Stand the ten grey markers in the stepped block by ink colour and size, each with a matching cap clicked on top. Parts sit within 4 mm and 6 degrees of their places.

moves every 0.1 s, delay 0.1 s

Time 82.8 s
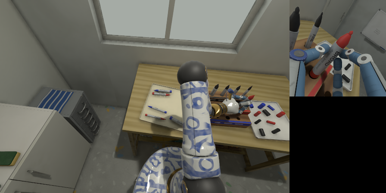C552 R642647349597500524524497403018t500473647i505508646m486508644e541576329

R500506500
R500505500
R500505500
R500506500
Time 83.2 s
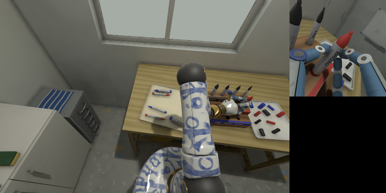C552 R642649349597500524524497403018t500473647i505508646m486508644e541578330

R500506500
R500506499
R500506499
R500506499
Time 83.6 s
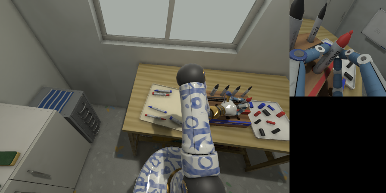C552 R642651349597500524524497403018t500473647i504508646m486508644e541581331

R500499500
hold
R501497499
hold
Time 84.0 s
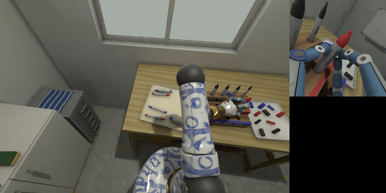C552 R642651349597500524524497403017t500473647i503507645m486508644e541580331

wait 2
R500501499
R501503499
R501505499
R500500500
